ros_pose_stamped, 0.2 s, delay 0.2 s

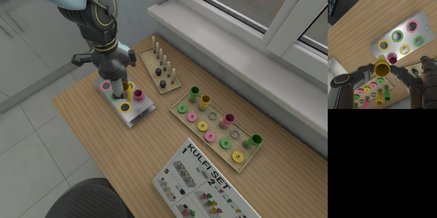R 647 -86 223, 1 0 -100, 87 50 0, 33, tips 0 -30 176, 30 100 175, 0 26 178, -30 100 175. Base. Camera 422 -352 689, 39 20 -90, 43 -90 -2
pose: {position: {x: 0.6473, y: -0.0860, z: 0.2232}, orientation: {x: 0.502, y: 0.865, z: -0.001, w: 0.004}}
gripper: {position: 0.0326}
thumb: {thumb_x: 0.0000, thumb_y: -0.0295, thumb_z: 0.1756}
index: {index_x: 0.0303, index_y: 0.0998, index_z: 0.1746}
middle: {middle_x: 0.0000, middle_y: 0.0264, middle_z: 0.1777}
ring: {ring_x: -0.0303, ring_y: 0.0998, ring_z: 0.1746}
base: {forward: 0.0000, left: 0.0000, turn_left: 0.000}

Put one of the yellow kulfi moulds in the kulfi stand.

pose: {position: {x: 0.6343, y: -0.0538, z: 0.1885}, orientation: {x: 0.497, y: 0.868, z: -0.001, w: 0.000}}
gripper: {position: 0.0176}
thumb: {thumb_x: 0.0000, thumb_y: -0.0179, thumb_z: 0.1726}
index: {index_x: 0.0303, index_y: 0.0995, index_z: 0.1748}
middle: {middle_x: 0.0000, middle_y: 0.0093, middle_z: 0.1721}
ring: {ring_x: -0.0303, ring_y: 0.0995, ring_z: 0.1748}
